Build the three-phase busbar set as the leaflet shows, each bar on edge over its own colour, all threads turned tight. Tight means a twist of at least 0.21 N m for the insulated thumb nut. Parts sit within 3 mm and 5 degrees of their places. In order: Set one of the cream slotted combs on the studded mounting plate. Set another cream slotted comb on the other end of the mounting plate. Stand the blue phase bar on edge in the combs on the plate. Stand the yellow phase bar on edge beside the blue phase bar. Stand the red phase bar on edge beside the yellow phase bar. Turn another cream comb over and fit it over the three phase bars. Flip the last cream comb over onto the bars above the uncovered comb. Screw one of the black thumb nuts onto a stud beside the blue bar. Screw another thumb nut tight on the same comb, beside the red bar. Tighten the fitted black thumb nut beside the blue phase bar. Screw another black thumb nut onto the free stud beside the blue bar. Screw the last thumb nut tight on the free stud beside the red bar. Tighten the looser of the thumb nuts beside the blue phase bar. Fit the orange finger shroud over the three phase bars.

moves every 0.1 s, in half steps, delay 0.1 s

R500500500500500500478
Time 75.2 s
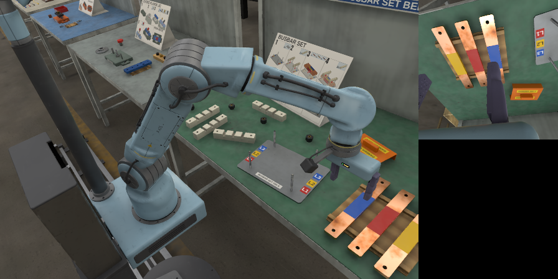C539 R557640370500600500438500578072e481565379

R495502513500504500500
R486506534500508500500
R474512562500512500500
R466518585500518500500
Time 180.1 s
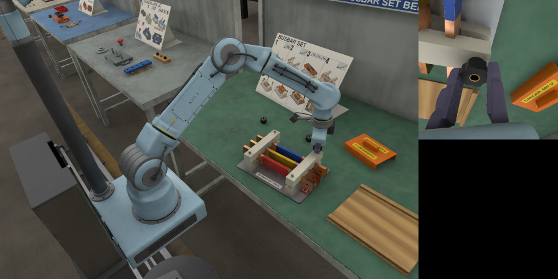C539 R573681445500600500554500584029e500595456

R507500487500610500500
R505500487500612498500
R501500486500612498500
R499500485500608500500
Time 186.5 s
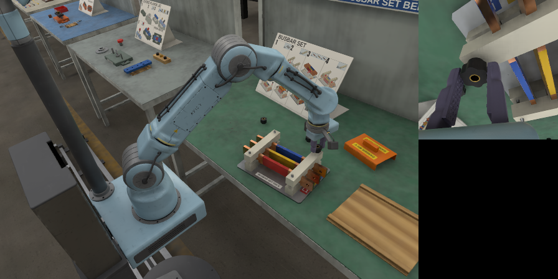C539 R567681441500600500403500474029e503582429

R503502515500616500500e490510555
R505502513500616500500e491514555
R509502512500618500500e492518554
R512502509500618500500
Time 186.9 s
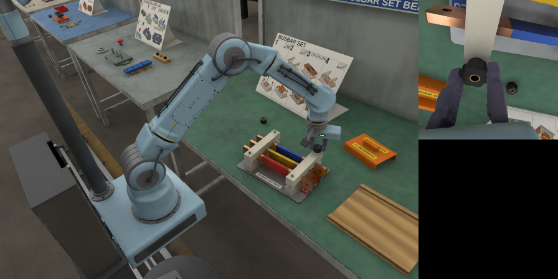C539 R568681444500600500419500558029e501585440

R513502507500616500500
R516502504500616500500
R516502500500616500500
R515502497500618498500
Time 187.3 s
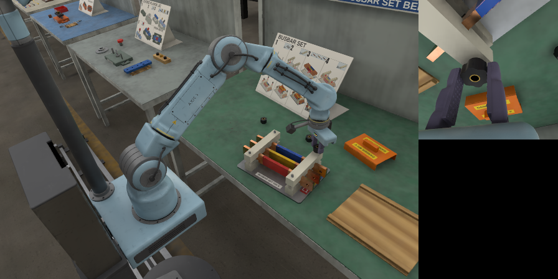C539 R570681446500600500492500600029e500590450

R514502493500618500500e500536545
R512502491500618500500
R511502488500618500500
R509502486500616500500
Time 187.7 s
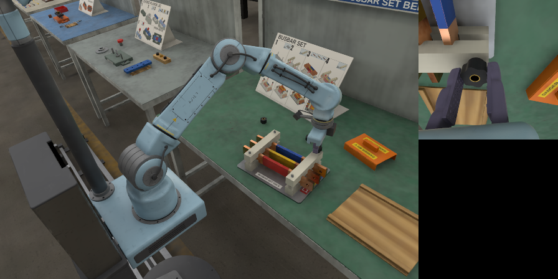C539 R573681445500600500572500569029e500598459

R505502485500618500500
R502502482500618500500
R498502483500616500500e498542534
R496502483500618500500
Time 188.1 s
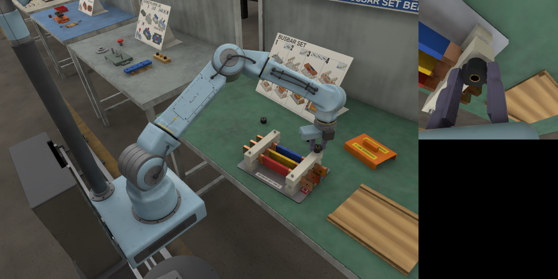C539 R574681442500600500599500488029e500606465

R493502486498616500500
R489502487498616500500
R488502489500618500500
R485502493500618500500e494552534
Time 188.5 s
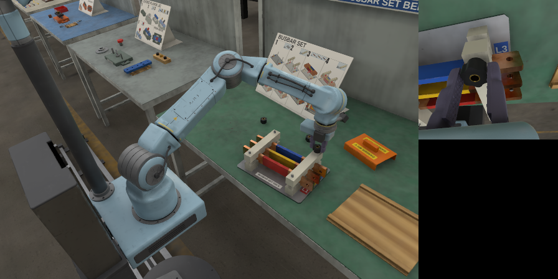C539 R573681439501600500554500416029e499615472

R484502496500616500500e494558534
R484502498500614500500
R487502501500598500500
R489502502500580500500
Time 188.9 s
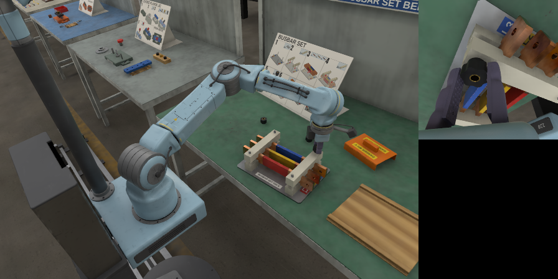C539 R570681439501600500472500404029e498626478

R493502503500546500500
hold
hold
hold
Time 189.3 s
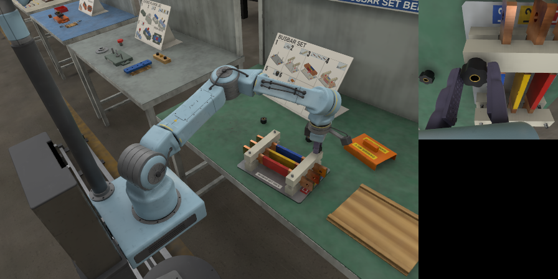C539 R569681439501600500446501416029e498628479

R498500500500498500511
hold
R498502498
R500502498
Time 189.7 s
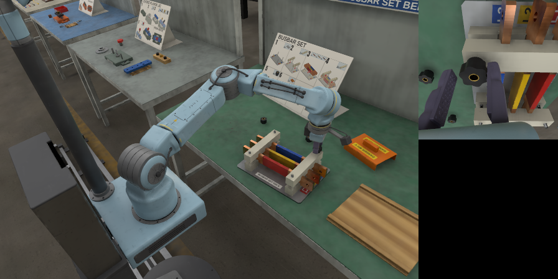C539 R569681439501600500447501415040e497628479

R503500497500484500500
R503498495500452500500
R508500494500422500500
R513500495500398500500
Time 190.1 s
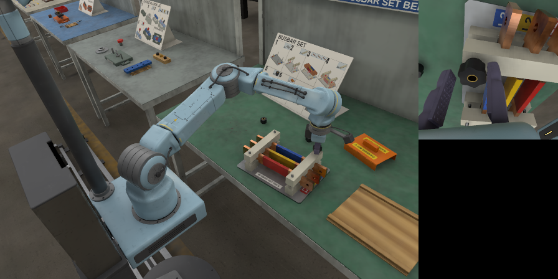C539 R569681438501600500468500405040e498626478

R517500498500386500500e509454471
R518498502500384500500e509458471
R517500508498382500500
R514500511500382500500
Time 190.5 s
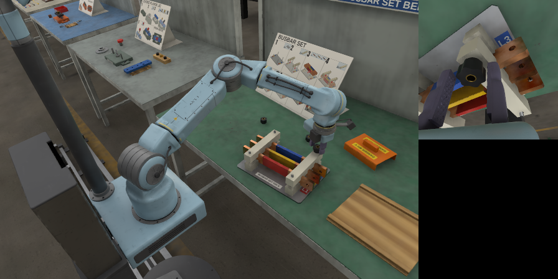C539 R573681438501600500550500413040e500616472

R511500513500384500500
R509498514500384500500
R506498518500382500500
R500498518500382502500e500468473
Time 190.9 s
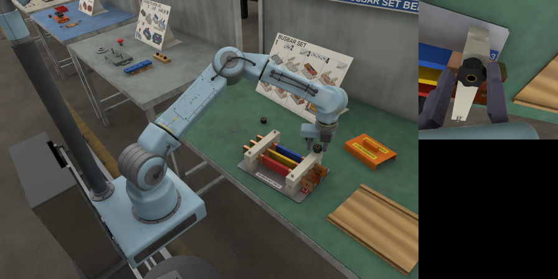C539 R575681442501600500600499494040e501604463

R496500518498384502500
R494500517498384500500
R491500512500386500500
R487500511500386500500
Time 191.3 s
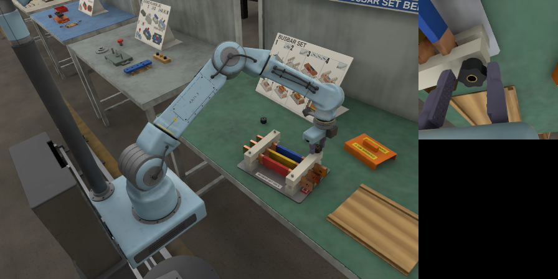C539 R574681445501600500576500565040e501599459

R484500509500384500500
R482498506500382500500
R484500500500384500500e498470465
R482500498500384502500
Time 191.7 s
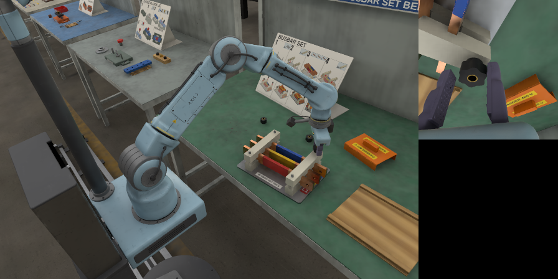C539 R571681446501600500498500600040e500590450

R483500494498384502500
R486500489500382500500
R487500487500382500500
R489500485500382500500
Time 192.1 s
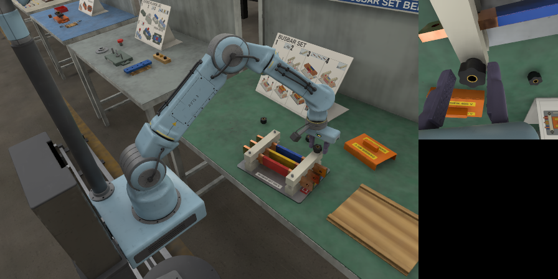C539 R567682444500600500422500562040e501585441

R495498485500386500500
R498500481500382500500e509492453
R502500482500384500500
R505500485500384500500
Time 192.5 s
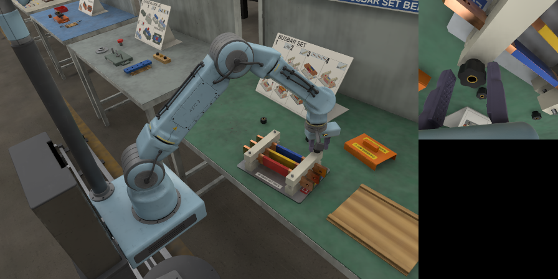C539 R566682441500600499405500470040e503581428

R509500486500390500500
R510500490500410500500
R509500498500438500460
R506500501500472500500
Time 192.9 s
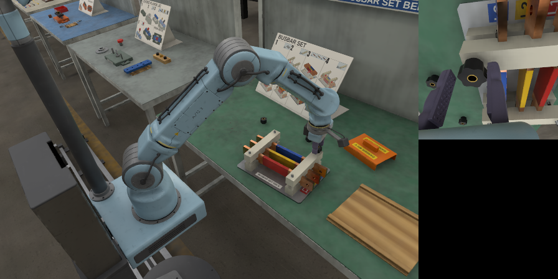C539 R568682438501600499441500419040e505582421

hold
hold
hold
hold
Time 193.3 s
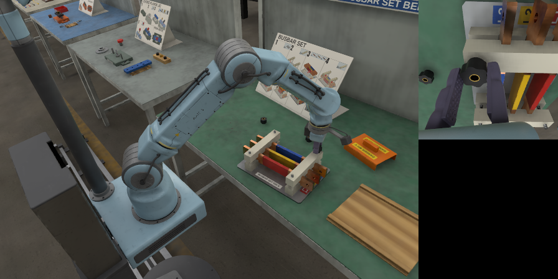C539 R569682439501600499447500415029e506583419

R498500502500518500500
R495500503500548500500
R492500506500578500500
R493500511500600500500
